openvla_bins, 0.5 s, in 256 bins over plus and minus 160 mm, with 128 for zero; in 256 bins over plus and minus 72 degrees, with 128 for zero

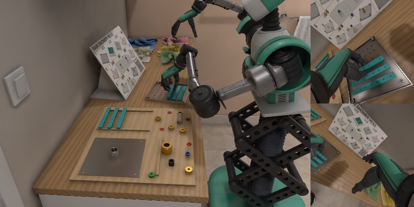R 159 -367 1434, 3 87 49, -99 -2 11, 96, tips 15 -12 123, 21 106 124, 4 106 125, -13 107 122, -28 104 102. L 82 -76 1343, 13 87 48, 95 2 -30, 11, tips 15 -33 124, 23 -59 126, 6 -59 125, -11 -43 56, -22 -41 51. Base. Camera 625, -3 -87 -49

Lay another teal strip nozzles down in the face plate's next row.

128 128 128 128 128 128 255 128 128 128 128 128 128 128 128 128 128 128 128 128 128 128 128 135 132 128 128 128 0 128 128 128 128 128 128 128 128 128 128 128 128 128 128 128 128 128 128
